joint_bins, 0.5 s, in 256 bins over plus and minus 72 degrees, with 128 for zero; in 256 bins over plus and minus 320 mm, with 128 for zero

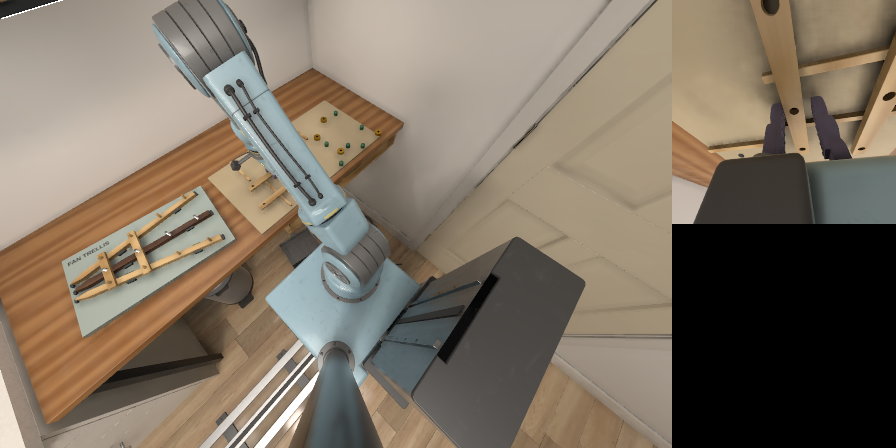R joints -3 41 -16 115 16 31 52, 518 -72 909, 0 0 -100, -100 0 0, 27. Torso joints 580. Base. Camera -17 140 1546, 30 -32 -90, -72 -69 0

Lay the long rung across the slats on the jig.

128 128 128 128 128 128 128 1 128 128 128 128
